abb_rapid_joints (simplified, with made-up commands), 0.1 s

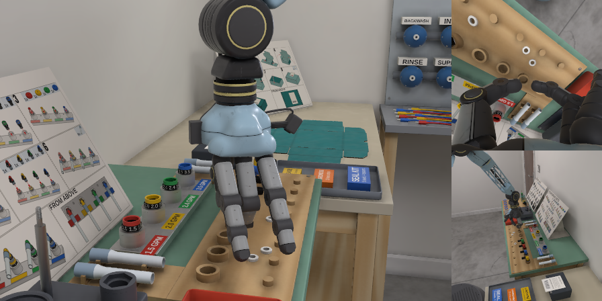R joints 10 46 12 103 -16 33 -87, 725 -18 64, 0 0 -100, -14 99 0, 16, tips 0 -21 158, 30 125 157, 0 18 160, -30 124 158. Torso joints 603. Camera 844 692 375, -14 -95 -28, -99 15 0
MoveAbsJ [10.2,45.6,11.7,102.8,-15.9,33.2,-86.9], v10, fine, tool0;
g_MoveTo 16.4;
Set_thumb [0.0,-21.3,158.2];
Set_index [30.3,124.8,156.7];
Set_middle [0.0,18.4,160.0];
Set_ring [-30.3,124.0,157.7];
Set_torso [602.9];

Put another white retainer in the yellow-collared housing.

MoveAbsJ [10.7,46.0,12.9,106.0,-19.1,30.3,-91.7], v200, fine, tool0;
Set_thumb [0.0,-21.7,158.2];
Set_index [30.3,124.5,156.7];
Set_middle [0.0,19.0,160.1];
Set_ring [-30.3,124.3,157.5];
